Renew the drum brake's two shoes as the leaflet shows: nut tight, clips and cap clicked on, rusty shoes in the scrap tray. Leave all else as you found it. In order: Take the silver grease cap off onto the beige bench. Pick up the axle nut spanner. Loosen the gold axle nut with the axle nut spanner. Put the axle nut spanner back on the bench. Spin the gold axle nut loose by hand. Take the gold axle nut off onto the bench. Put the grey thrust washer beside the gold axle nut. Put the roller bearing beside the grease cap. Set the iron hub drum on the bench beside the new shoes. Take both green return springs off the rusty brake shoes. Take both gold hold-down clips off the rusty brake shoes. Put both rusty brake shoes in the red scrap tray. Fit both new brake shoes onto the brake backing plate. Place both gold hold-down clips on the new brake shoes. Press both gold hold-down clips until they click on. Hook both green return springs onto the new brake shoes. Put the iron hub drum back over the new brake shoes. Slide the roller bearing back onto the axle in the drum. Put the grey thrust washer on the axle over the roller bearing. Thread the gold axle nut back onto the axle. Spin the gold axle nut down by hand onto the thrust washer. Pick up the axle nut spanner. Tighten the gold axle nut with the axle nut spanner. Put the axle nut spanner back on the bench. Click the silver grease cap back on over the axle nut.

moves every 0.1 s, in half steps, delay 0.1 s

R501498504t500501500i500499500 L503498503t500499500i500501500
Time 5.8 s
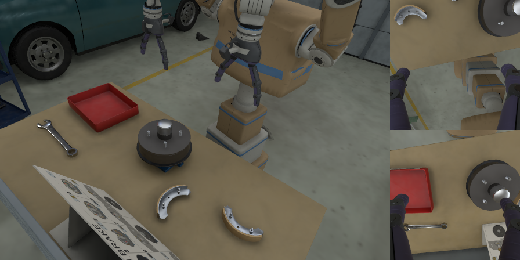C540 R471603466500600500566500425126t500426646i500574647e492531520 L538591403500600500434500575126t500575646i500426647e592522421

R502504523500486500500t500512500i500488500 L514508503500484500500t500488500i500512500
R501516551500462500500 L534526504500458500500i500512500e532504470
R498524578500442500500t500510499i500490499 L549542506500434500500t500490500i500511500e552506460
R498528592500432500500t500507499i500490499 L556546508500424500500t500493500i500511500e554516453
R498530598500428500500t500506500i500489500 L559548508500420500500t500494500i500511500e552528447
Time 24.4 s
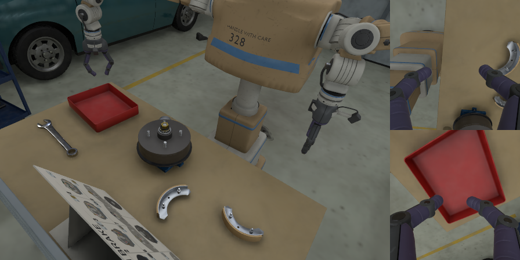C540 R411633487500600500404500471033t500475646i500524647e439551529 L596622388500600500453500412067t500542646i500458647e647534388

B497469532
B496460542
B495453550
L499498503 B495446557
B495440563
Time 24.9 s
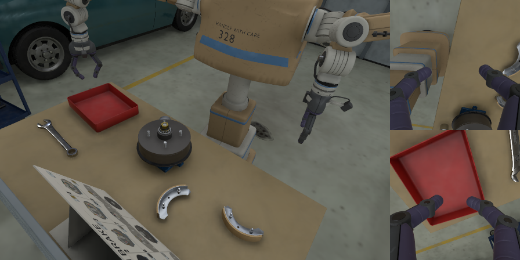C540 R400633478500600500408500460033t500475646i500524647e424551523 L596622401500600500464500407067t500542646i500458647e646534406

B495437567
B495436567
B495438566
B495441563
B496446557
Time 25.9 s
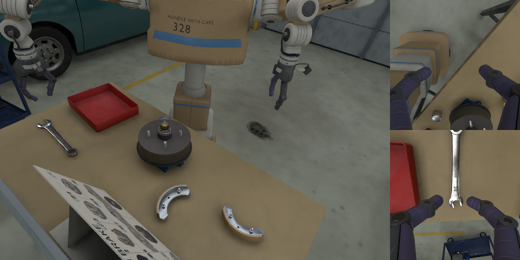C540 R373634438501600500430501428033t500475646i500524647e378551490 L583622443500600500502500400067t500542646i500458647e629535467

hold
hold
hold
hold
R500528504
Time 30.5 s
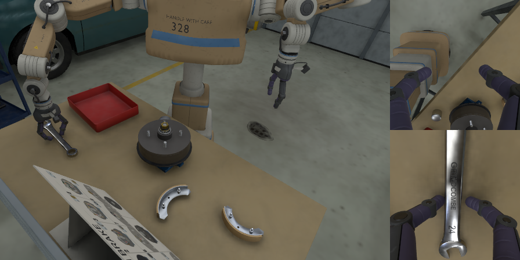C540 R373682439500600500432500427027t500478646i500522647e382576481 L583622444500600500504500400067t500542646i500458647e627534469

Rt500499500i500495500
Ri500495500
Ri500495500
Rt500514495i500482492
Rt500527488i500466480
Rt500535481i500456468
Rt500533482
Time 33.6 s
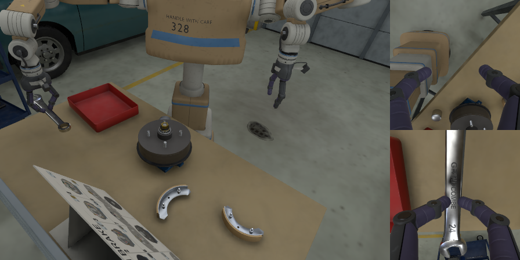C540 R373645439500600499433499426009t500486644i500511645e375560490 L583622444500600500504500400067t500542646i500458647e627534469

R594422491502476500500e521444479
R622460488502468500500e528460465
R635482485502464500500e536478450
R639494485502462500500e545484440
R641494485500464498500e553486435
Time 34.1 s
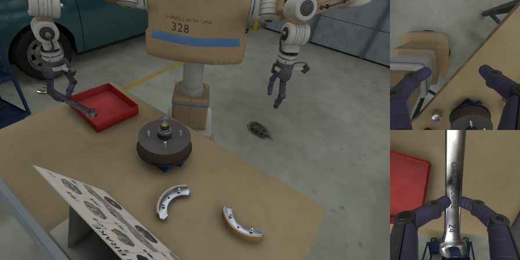C540 R399632436499600500452499412009t500486644i500511645e380548485 L583622444500600500504500400067t500542646i500458647e627534469

R641496485500464498500e565484431
R640496487500464498500e573486430
R642496487500462498500e585488430
R640496487500464498500
R637494485500464498500
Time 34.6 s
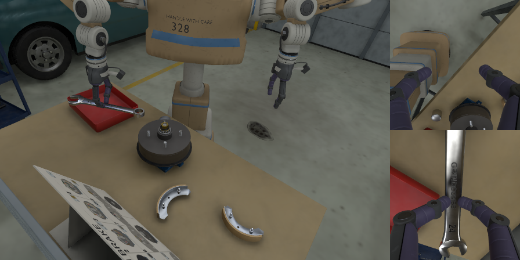C540 R435632431499600500482499402009t500486644i500512645e396544468 L583622444500600500504500400067t500542646i500458647e627534469

R637494485500464498500
R637496485500464498500e620498452
R634498487500466500500e620498464
R616502488500470500500e611504475
R590508492500476498500e585508486
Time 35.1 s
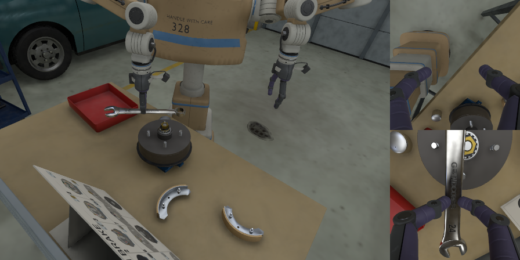C540 R470632427499600500514500401009t500486644i500512645e425543455 L583622444500600500504500400067t500542646i500458647e627534469

R552506495498484498500
hold
R498496502
hold
hold
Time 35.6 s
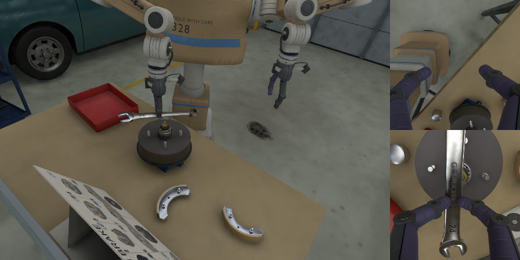C540 R479634426500600500523500403009t500486644i500512645e437544453 L583622444500600500504500400067t500542646i500458647e627534469

hold
R496496502
R494496502
hold
R496496504
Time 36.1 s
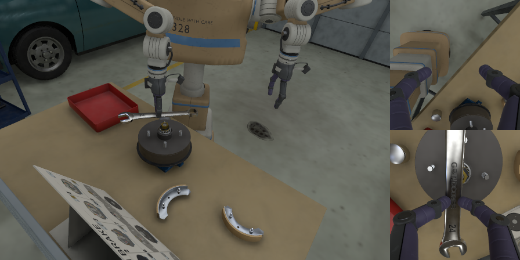C540 R479634426500600500523500403009t500486644i500512645e436544453 L583622444500600500504500400067t500542646i500458647e627534469

hold
hold
B498500504
B493498515
B485496531
B478494546
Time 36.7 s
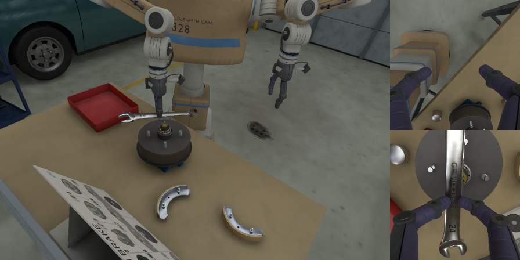C540 R480634426500600500524500403009t500486644i500512645e437544453 L585622446500600500506500400067t500542646i500458647e628534472

B472493559
B468491568
B465490573
B464490575
B467491570
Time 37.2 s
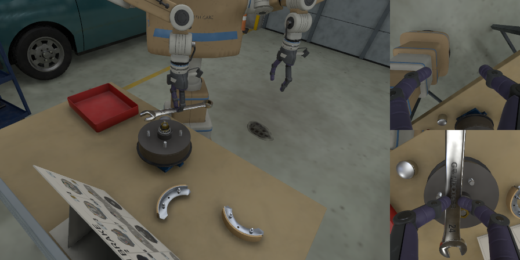C540 R498634437500600500544500410009t500486644i500512645e449544453 L595622478500600500526500403067t500542646i500458647e633534512

B472492559
B477494548
B484496533
B492498516
hold
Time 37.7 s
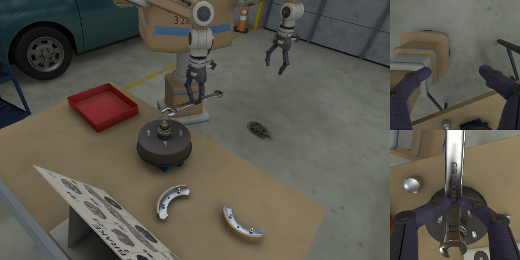C540 R512634450500600500561500421009t500486644i500512645e462544457 L599622510500600500545500411067t500542646i500458647e629535550

hold
hold
hold
hold
hold
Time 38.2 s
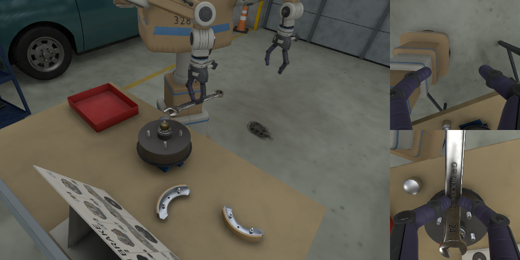C540 R512634450500600500561500421009t500486644i500512645e462544457 L599622510500600500545500411067t500542646i500458647e629534551

hold
R499516502 L464506477495500513500t500495501i500505500
R501536503 L428516454488502523500
R501546503 L407522437485504533500t500495500i500505500
R501542503 L395524430483504536500t500499500i500501500
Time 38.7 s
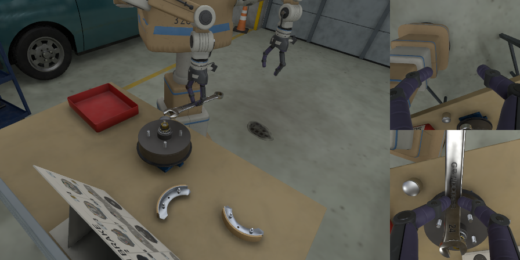C540 R512638450500600500561500421009t500486644i500512645e463547456 L593624505492600497545500411060t500538646i500461647e629537548

R499524502 L392524426480502539500t500492498i500511498e497544460
L391526428480502539500t500498500i500503500
R497496503 L391526428480502539500t500492499i500512498
L391526428480502539500t500502501i500498501
L395528430480502539500
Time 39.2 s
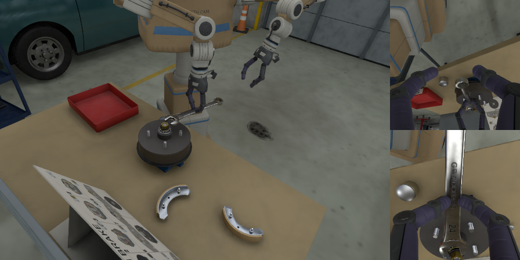C540 R513644450500600500561500421009t500486644i500512645e464551456 L563632484458589482541501409042t500531645i500471646e626552534

L405532436481500536500e481572460
L422538452487500523500
L443540471
L454544481i500499500
L460542486
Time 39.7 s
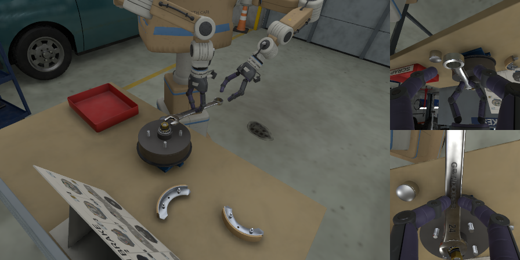C540 R513644450500600500561500421009t500486644i500512645e464551456 L544640472442577475540501408051t500534646i500467647e621563526

L475526492
L490508498
hold
hold
hold
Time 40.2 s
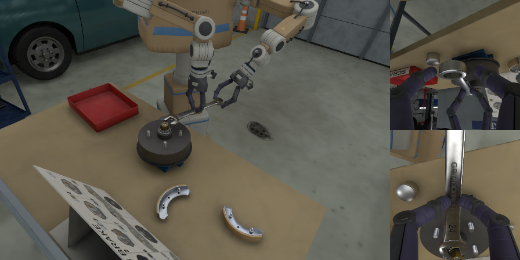C540 R513644450500600500561500421009t500486644i500512645e464551456 L539646470441577474540500409051t500534646i500466647e617568522

hold
L497496501
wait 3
L497498503499498502500t500495500i500505500
L494498504
Lt500495500i500505500
Lt500494500i500505500
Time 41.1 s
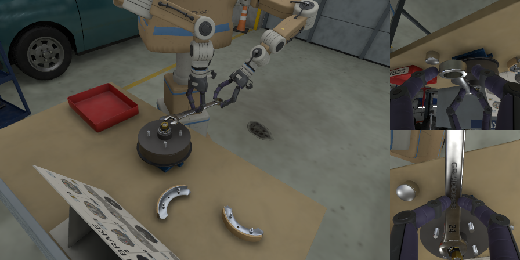C540 R513644450500600500561500421009t500486644i500512645e464551456 L538646470441576474541500409045t500531646i500469647e618568522

Lt500494500i500505500
Lt500494500i500505500
Lt500494500i500506500
Lt500493498i500510497
Lt500481492i500529488
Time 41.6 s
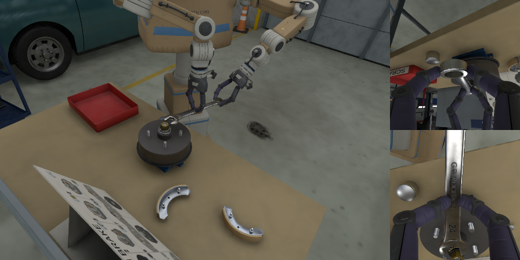C540 R513644450500600500561500421009t500486644i500511645e464551456 L538646470441576474541500409032t500523647i500474647e617568522

Lt500469484i500544475
Lt500466482i500548471
hold
L499496504i500548471
hold
R498496499 L499496502
R500496494500504500500 L505498493498504499500
R502498490500506500500 L509496484498508499500
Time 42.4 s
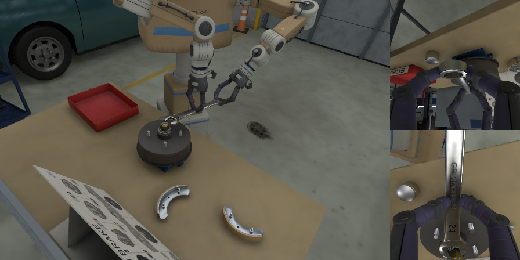C540 R513644450500600500561500421009t500486644i500511645e464551456 L538646470441576473542500409028t500521645i500476646e618568522

R498498488500506500500 L504496484500508500500
R491496490 L496496488
R490496494 L492498493
R491498496 L493500497
R496502499 L496502500
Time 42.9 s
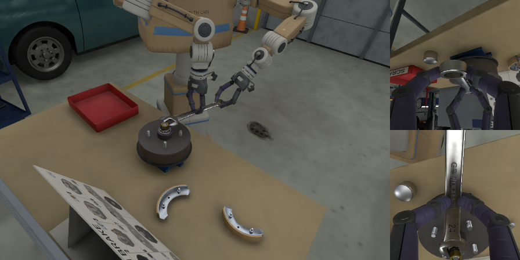C540 R512644447501600500558500419009t500486644i500511645e463552455 L539646466440576475538500408028t500521645i500476646e615568520

R498502499 L497502501
R497500501
L499498504
hold
hold
R497500501t500525486i500464474
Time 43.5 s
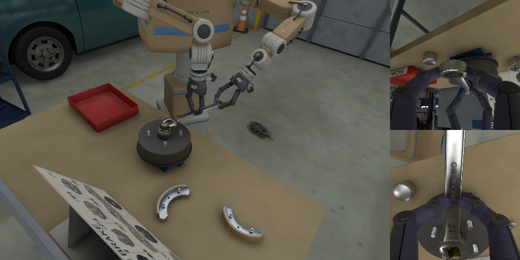C540 R512645447500600500558500418009t500486644i500511645e463552455 L538647466440576475538500408028t500521645i500476646e615569520

R497500501500498500500t500511495i500481489
R496500499t500495501i500505500 L497496501
R493500497t500489502i500514502 L494496498
R491500496t500488502i500517502 L493496495
R491500496t500489502i500512502 L491494494
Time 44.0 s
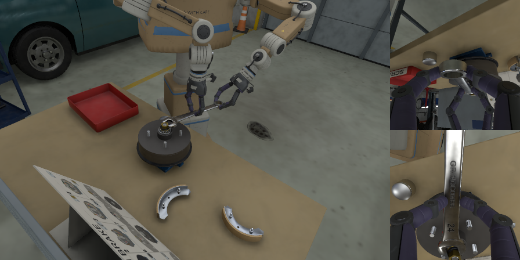C540 R511645446500600500558500419028t500476645i500521646e463552455 L538647465440576475538500408028t500521645i500476646e614569519

R491500496t500495501i500504500 L491494494
R489500496t500501500 L492496493
R489500496 L492496493
R489500496 L490496494
R491500496 L490496494
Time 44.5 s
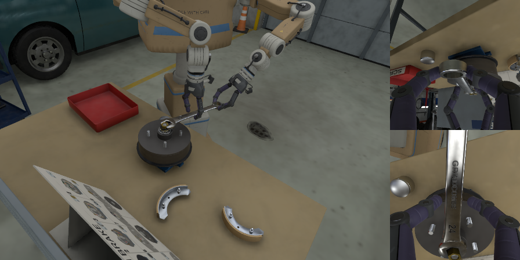C540 R510646444500600500559500419035t500474646i500525646e461553454 L537647463440576475538500408028t500521645i500476646e613569518

R491500496 L491498494
R491500496 L491496494
L491496494
R496498500 L493496495
hold
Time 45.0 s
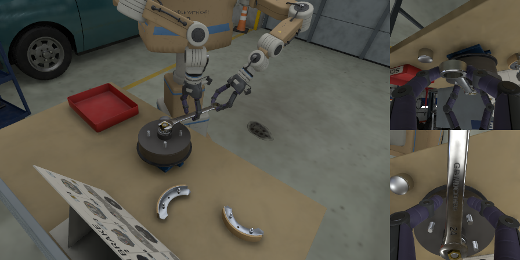C540 R508646443500600500559500419034t500474646i500525646e460553454 L535647461440576475538500408028t500521645i500476646e611569517

hold
hold
R496498505500494500500 L492496510500496500500
R492498510500490500500 L484496519500490500500
R488496513500486500500 L479496526500486500500
R486496514500484500500e494488500 L475498529500484500500
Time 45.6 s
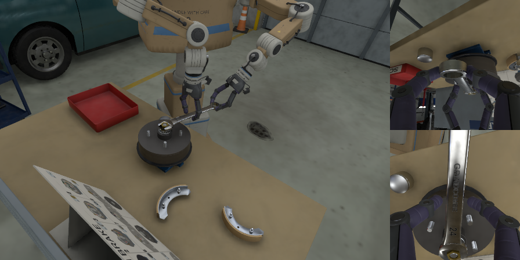C540 R508647443500600500561500421034t500474646i500525646e459553454 L534647462441576473541500409028t500521645i500476646e611570517

R485498516500482500500 L467498534500484500500
R482498519500480500500 L460498540500482500500
R480498518500478500500 L458498539500480500500e485508490
R478496517500478500500 L456498540502478501500e478506485
R479496515500478500500 L452496539502478501500
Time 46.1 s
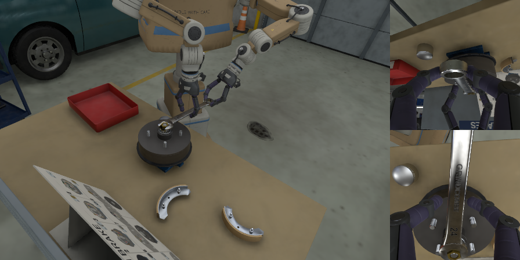C540 R504647447500600500574500432034t500474646i500525646e456550453 L527647469447576463556499417028t500521645i500477646e611572517

R479498515500476500500 L453498537502478501500
R480498513500476500500 L452498533500478500500
R480498513500480500500 L456498530500478500500
R480498512502482501500 L458496524500480500500
R481498510502482501500 L461498521500484500500
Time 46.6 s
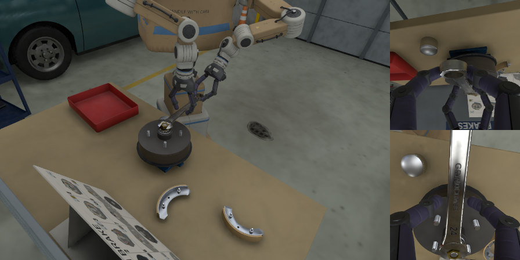C540 R499647451500600500587500450034t500474646i500525646e452549452 L516647478456576453573500432028t500521645i500476646e599575509

R484496507500484500500 L467498517500486500500
R489498506500488500500 L473498515500488500500
R491498505500494500500
L492498503
hold
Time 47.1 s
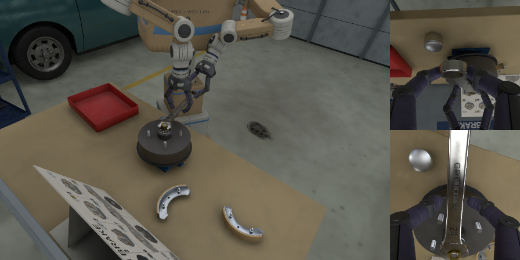C540 R496647452500600500591500459034t500474646i500525646e450548452 L510647481461576449579500439028t500521645i500476646e590575506

L499496502
hold
hold
hold
R501496503 L497498501500500500500
hold
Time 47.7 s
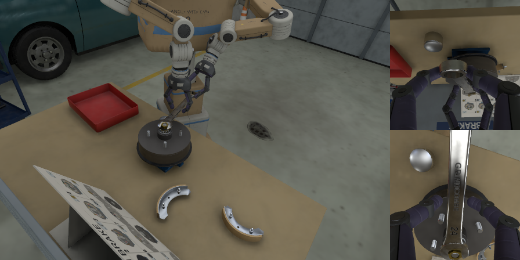C540 R496647452500600500591500459034t500474646i500525646e450548452 L510647481461576449579500439028t500521645i500476646e590575506

hold
L499496502
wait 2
R500498504t500505500i500496500
R500496504
Rt500505500i500496500
Rt500505500i500496500
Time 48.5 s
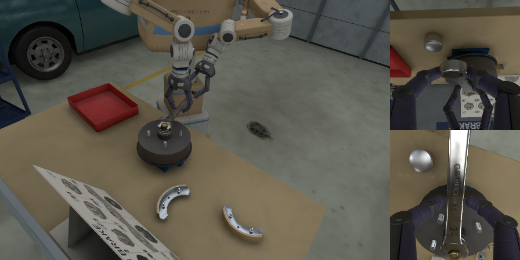C540 R496646452500600500591500459027t500479646i500522646e450548452 L510647481461576449580500439028t500521645i500476646e590575506

Rt500505500i500496500
Rt500499500i500496500
Rt500506497i500491497
R499496502t500520491i500473487
R499494502t500531483i500459474
R499492502t500533482i500456471
Rt500526485i500462475
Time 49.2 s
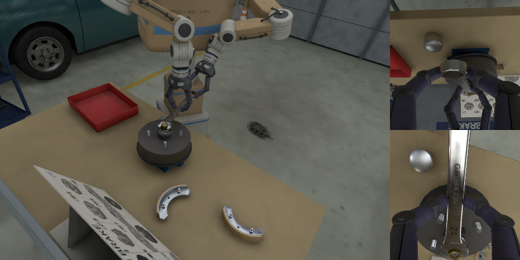C540 R496646452500600500591500459009t500488643i500513644e450548452 L510647481461576449580500439028t500521645i500476646e590575506

Ri500461474
Rt500526485
hold
Lt500475489i500539480
Lt500491497i500515496
L499494502t500501500i500499500
Lt500503500i500497500
Lt500505500i500496500
Lt500511500i500492499
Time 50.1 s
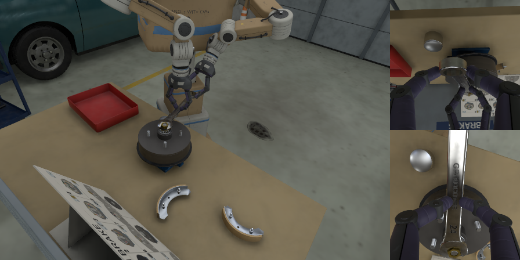C540 R496646452500600500591500459008t500489644i500513644e450548452 L510647481461576449579500439035t500524645i500473647e590575506

Lt500509500
Li500496500
hold
L500498504i500501500
R499496504500500500500 Li500501500
L500498504
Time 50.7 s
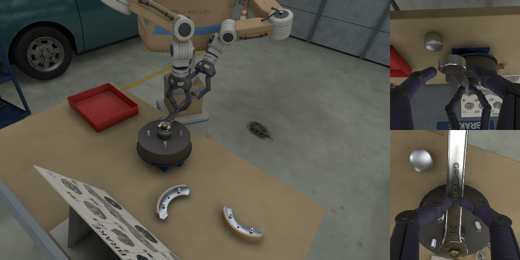C540 R496646452500600500591500459008t500488644i500513645e450548452 L510647481461576449579500439051t500534645i500466646e590575506

hold
hold
L514468523e508466497
L535440542501500498500e512432496
L566432550506504491500e534410512
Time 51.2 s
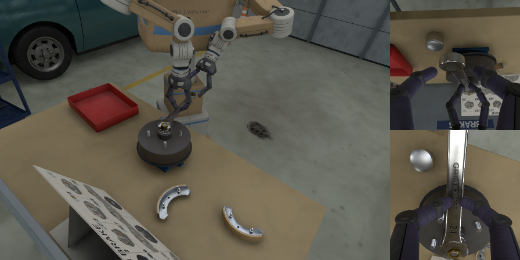C540 R496646452500600500591500459009t500488644i500514645e450548452 L512643484461576449579500439050t500534645i500467646e590573505

R500496504 L589442546510508485500e561410526
R503496514 L608454530513512477500
R505496526 L616468512517516474500
R506496535 L625474511520518471500
R506490535 L627474521519518473500
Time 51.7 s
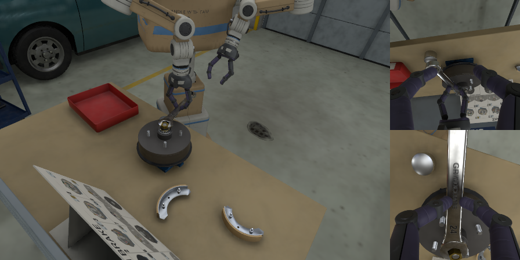C540 R497646455500600500591500459009t500488644i500514645e450548452 L537632491469586460573495432050t500534645i500467646e606553514

R503476529 L629474532519518473500
R497462518500502500500 L628476541521518474500e566466587
R477450499500510500500 L627476553523518475500e555466589
R450448480500524500500e445466502 L623474558523520475500
R419464461500538500500e419480498 L619476552522520477500
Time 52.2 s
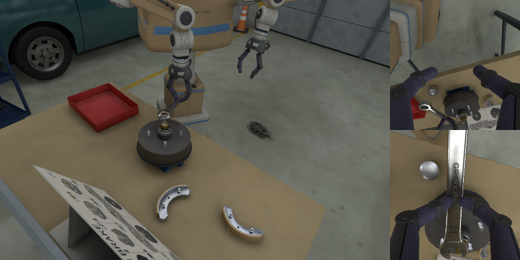C540 R493637458500600500588499452009t500488644i500514645e445542453 L574626503486597482558493419050t500534645i500467646e628543540

R397482450502548501500e400494497 L618476539524518477500e513462559
R386494446502554501500e393506503 L610478531523518479500e500454543
R384496445500556500500e395508510 L597478526520516482500e492454531
R382496444499558502500e399510516 L562486518513510488500e492470514
R386494446499556502500e409512522 L525492508
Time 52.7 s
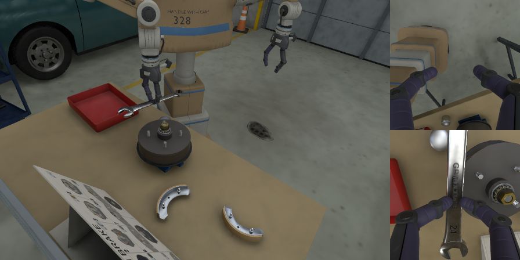C540 R465635444500600500556500417009t500488644i500514645e417543455 L599622510499600499545500411050t500534645i500467646e629534553

R387494444499556502500e417514525
R389494445499554502500e427514527
R387494444499554502500e438514527
R388494446497554501500e449514525
R390494447497554501500e461512521
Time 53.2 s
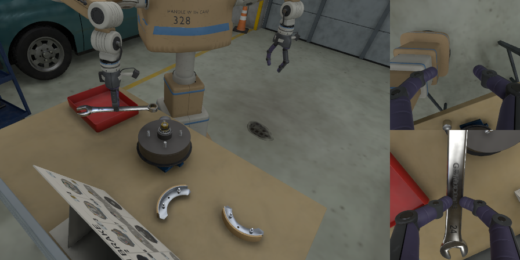C540 R436635429501600501511501401009t500488644i500514645e398547462 L600622510500600500545500411050t500534645i500467646e629534552

R390494445499556502500e475510514
R398494448499552502500e486510507
R410492455497544501500e495504502
R446494474497526501500e501504498
L500498504
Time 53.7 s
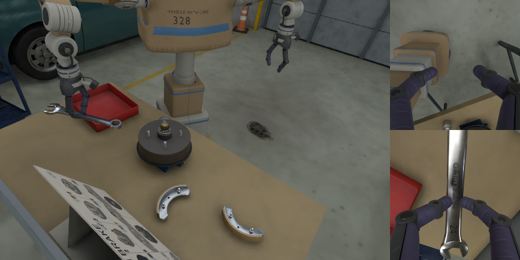C540 R412635418501600501471501404009t500488644i500514645e393549465 L600621510500600500545500411050t500534645i500467646e629534552

R502494501499502504500
hold
hold
hold
hold
hold
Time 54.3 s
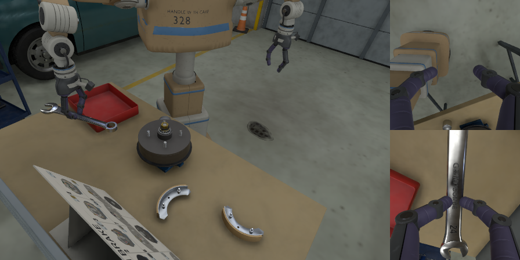C540 R412635417500600500470500405009t500488644i500514645e393549465 L600622510500600500545500411050t500534645i500467646e629534552

R504494501
hold
R503494503
hold
hold
B501500496
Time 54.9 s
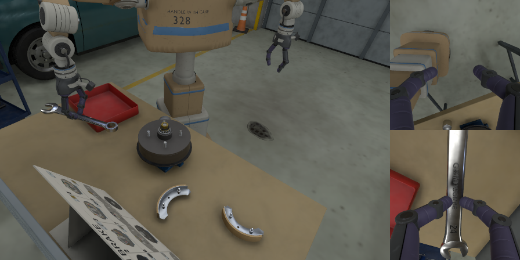C540 R413635417500600500470500405009t500488644i500514645e393549465 L600622510500600500545500411050t500534645i500467646e629534552

B506501485
B514503470
B521504455
B527504442
B531504432
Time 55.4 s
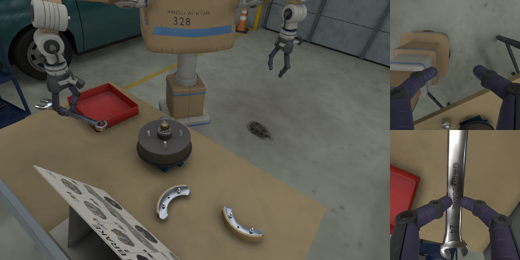C540 R403634421500600500460500408009t500488644i500514645e390549468 L598622495500600500536500407050t500534645i500467646e631534537

B533504428
B534504427
B533504429
B529504438
B523504451
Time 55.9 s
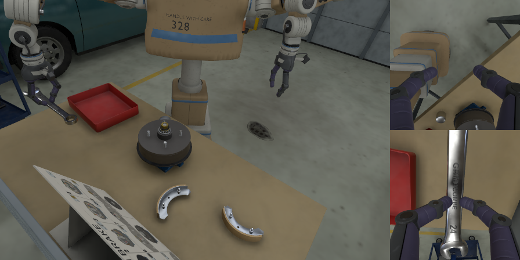C540 R380635434500600500439500421009t500488644i500514645e379549484 L588622457500600500512500401050t500534645i500467646e630534490

B516503465
B508501481
hold
hold
hold
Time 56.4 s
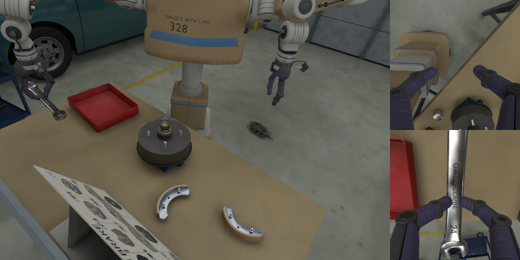C540 R373634440500600500432500426009t500488644i500514645e376549491 L582621446500600500503500400050t500534645i500467646e627534471

hold
hold
hold
hold
R502510504
